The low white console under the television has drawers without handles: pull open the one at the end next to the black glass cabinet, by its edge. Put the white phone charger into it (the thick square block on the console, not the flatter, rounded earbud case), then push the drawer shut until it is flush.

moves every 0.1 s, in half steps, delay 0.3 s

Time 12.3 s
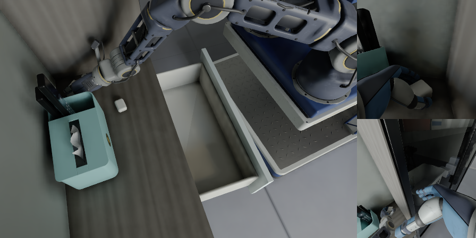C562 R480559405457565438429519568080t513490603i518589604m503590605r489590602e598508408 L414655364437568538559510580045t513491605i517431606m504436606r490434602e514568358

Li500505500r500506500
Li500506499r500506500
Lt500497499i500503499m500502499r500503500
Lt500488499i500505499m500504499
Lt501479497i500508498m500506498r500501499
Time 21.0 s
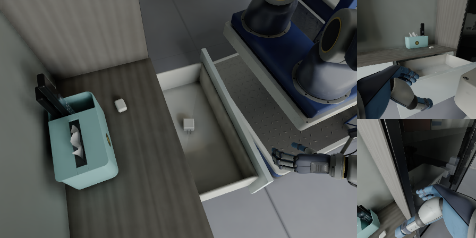C562 R480559405457565438429519568080t513490603i518589604m503590605r489590602e598507408 L578658309466567566593511536054t512494605i517427606m503428605r489427602e588557270

L502546501500484500500
L502526501500492500500
L502510501
L500500500
hold
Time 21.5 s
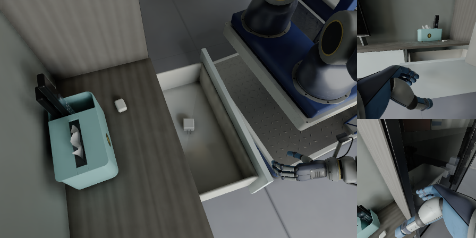C562 R480559405457565438429519568080t513490603i518589604m503590605r489590602e598507408 L581674307453566559583511554054t512494605i517427606m503428605r489427602e601577263

hold
L492500497
L483502494
L469502490e471498501
L456502487e461496502
L439502481
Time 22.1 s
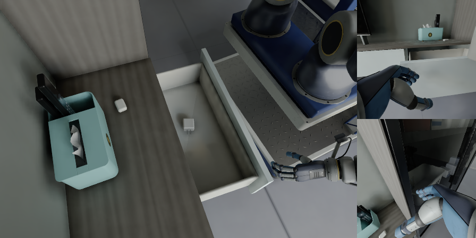C562 R480559405457565438429519568080t513490603i518589604m503590605r489590602e598507408 L579675307454566559583510554054t512494605i517427606m503428605r489427602e600577263

L424502474
L410502470m500497500
L404500469
L400498468m499496500
L400498468m499496499
